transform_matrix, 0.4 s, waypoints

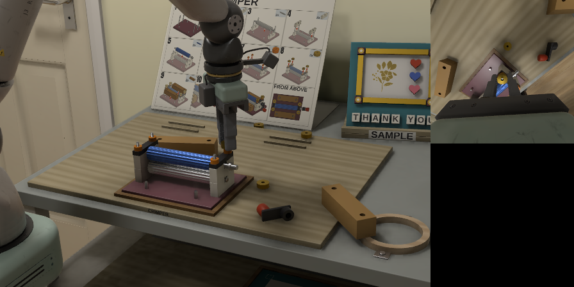R 421 -251 111, 0 0 -100, -67 -74 0, 22. Camera -659 -831 611, 81 45 -38, 47 -88 -5
matrix: 0.740 -0.673 0.003 0.421 -0.673 -0.740 -0.002 -0.251 0.003 0.000 -1.000 0.111; gripper: 0.022

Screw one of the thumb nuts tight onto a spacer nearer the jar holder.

matrix: 0.597 -0.802 0.002 0.421 -0.802 -0.597 -0.002 -0.251 0.003 -0.001 -1.000 0.112; gripper: 0.018
